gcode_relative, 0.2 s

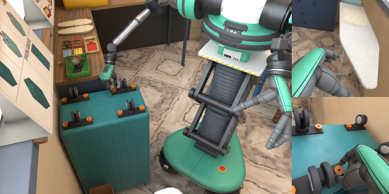R 287 -502 732, -3 25 -97, 99 11 0, 11, tips 14 29 124, 15 65 126, 6 44 65, -10 40 58, -22 41 53. L 483 212 1109, 59 -40 -70, -36 -91 21, 96, tips 15 12 123, 21 -106 124, 4 -106 125, -13 -107 122, -28 -104 102. Base. Camera 944 231 1568, -58 -45 -68, -60 80 -2

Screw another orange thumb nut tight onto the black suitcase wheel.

T1 G91 G1 X0.3 Y0.5 Z0.1 A0.0 B0.4 C19.5 S12.5
T1 M100 (thumb) -0.4 -2.6 0.1
T1 M100 (index) -0.1 2.7 0.3
